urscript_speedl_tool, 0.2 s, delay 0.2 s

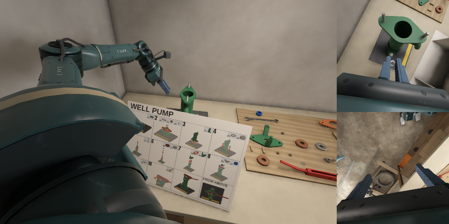R 489 188 -205, 0 100 0, -58 0 81, 110. L -5 408 645, 52 86 1, 1 0 -100, 12. Base. Head 54 40. Camera 617, 0 64 76, 100 0 0

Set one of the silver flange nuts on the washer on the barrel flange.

speedl(in_tool([0.000, 0.000, 0.000, 0.00, 0.00, 0.00]), a=5) # right
rq_move(0) # right
speedl(in_tool([-0.039, 0.013, 0.180, 0.14, -0.04, -0.24]), a=5) # left
rq_move(237) # left
set_base([0.000, 0.000, 0.00])
set_head([0.00, 0.00])
